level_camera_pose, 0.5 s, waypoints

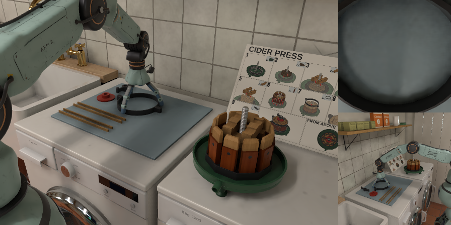R -115 503 1039, 0 100 0, 45 0 -89, 142, tips 0 -92 140, 79 45 141, -80 46 141. Base. Camera 523, 1 46 89, 100 -1 0
R471626510500600500545500411142t500500500i500500500m500500500 B500500500

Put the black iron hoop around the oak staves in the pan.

R471622510500600500545500411142t500528508i461477509m539477510
